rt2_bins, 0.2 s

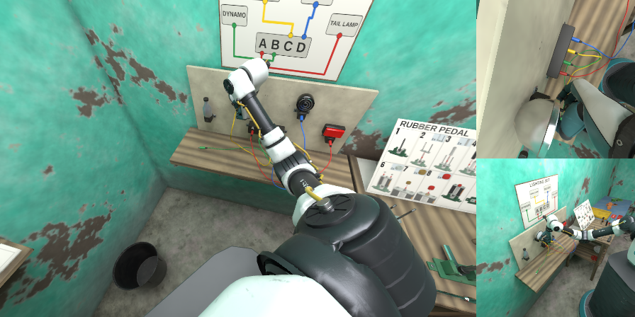R 549 -468 204, 80 11 -58, -53 -32 -79, 0, tips 15 36 106, 18 56 109, 6 45 62, -10 43 56, -22 42 51. Base. Head -41 48. Camera 68 -52 639, 48 -43 -76, -65 -76 2

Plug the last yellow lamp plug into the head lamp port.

0 126 132 127 128 128 128 255 128 128 128 128 128 128 128 128 128 128 128 128 128 128 128 128 128 128 128 128
